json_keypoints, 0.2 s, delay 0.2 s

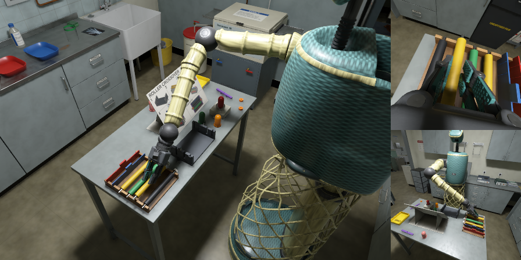R 631 368 80, 11 69 -72, 99 -16 0, 24. Base. Camera 134 951 1105, 30 -65 -70, -91 -42 0
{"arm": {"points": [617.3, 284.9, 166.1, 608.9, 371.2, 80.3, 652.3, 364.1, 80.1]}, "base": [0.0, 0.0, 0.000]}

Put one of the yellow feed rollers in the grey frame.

{"arm": {"points": [581.3, 251.0, 196.6, 584.9, 335.3, 110.7, 604.6, 332.1, 110.7]}}
